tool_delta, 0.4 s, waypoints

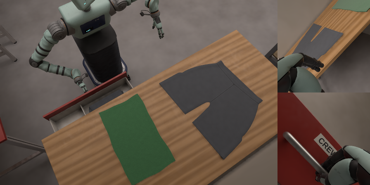R -444 1373 588, 42 58 -70, 30 -82 -50, 0, tips 13 37 103, 17 44 104, 4 40 104. L 93 1084 924, 0 100 0, -52 0 85, 81, tips 13 10 103, 18 -89 104, 3 -90 105. Base. Camera 1424, -3 92 40, 100 3 0

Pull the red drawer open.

R500432400500500500501t505529482i498478487m501491495 L499501500500500500500 B500500500
